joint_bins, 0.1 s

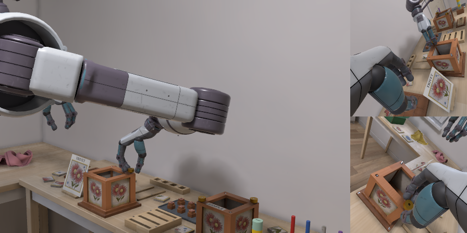R joints 83 24 -94 93 107 -56 -57, 550 128 154, 0 2 -100, -44 90 2, 27, tips 21 34 154, 33 81 155, 9 82 154. L joints 133 111 -129 121 104 -51 -40, 434 473 271, 13 -12 -99, -71 68 -17, 36, tips 22 -30 153, 34 -86 155, 9 -86 154. Torso joints 561. Base. Camera -369 -1225 652, 63 76 -18, 77 -64 2

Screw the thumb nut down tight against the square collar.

128 118 130 114 135 101 95 59 128 128 128 128 128 128 128 128 128 128 128 128 128 128 128 128 78 128 128 128 128 128 128 128 128 128 128 128 128 128
